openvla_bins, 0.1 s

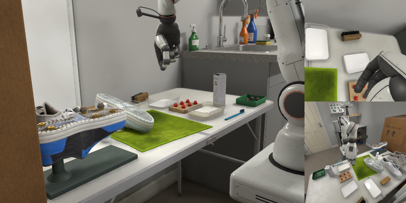R 52 -129 1221, 12 99 -8, -10 9 99, 9, tips 25 45 155, 25 88 157, 9 62 105, -14 57 94, -30 56 85. Base. Camera 1072, -3 -97 -24

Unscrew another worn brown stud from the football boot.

113 132 111 128 131 126 17 128 128 128 128 128 128 128 128 128 128 128 128 128 128 128 128 128 128
